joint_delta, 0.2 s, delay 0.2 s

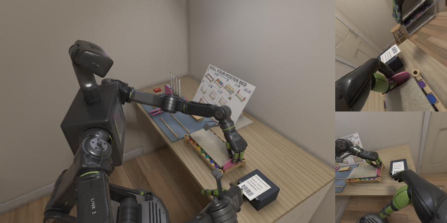R joints 54 78 -55 99 -57 55 -164, 448 -287 180, -25 71 -66, 97 18 -18, 96, tips 15 -12 123, 21 106 124, 4 106 125, -13 107 122, -28 104 102. L joints 65 3 -56 58 70 -63 -28, 585 -90 91, 2 -8 -100, -37 93 -8, 0, tips 15 -39 124, 23 -52 126, 6 -53 125, -10 -43 56, -22 -42 51. Torso joints 350. Base. Camera 271 -718 839, 4 82 -57, 99 -10 -7

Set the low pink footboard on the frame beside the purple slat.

L496497501488503503490500t502484494i498509497m500507497r500501500l500500500 B500500500
